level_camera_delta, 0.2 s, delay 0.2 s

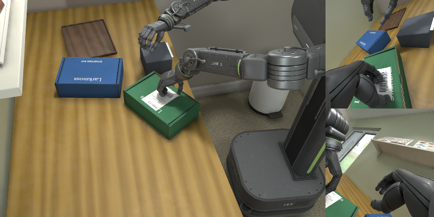R -37 776 998, -37 66 -66, -46 -74 -48, 21, tips 12 22 105, 18 56 105, 3 55 105, -10 57 102, -23 58 92. L 46 865 873, 11 99 4, 96 -10 -26, 35, tips 13 -15 104, 18 -64 105, 4 -61 105, -10 -64 102, -23 -66 92. Base. Camera 958, 1 74 67, 100 -1 0

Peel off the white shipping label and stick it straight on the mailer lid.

R500501500500500500499t500500500i500499500m500500500r500500500l500500500 L503504503500500499502t500500500i499501500m500496500r500500500l500500500 B500500500
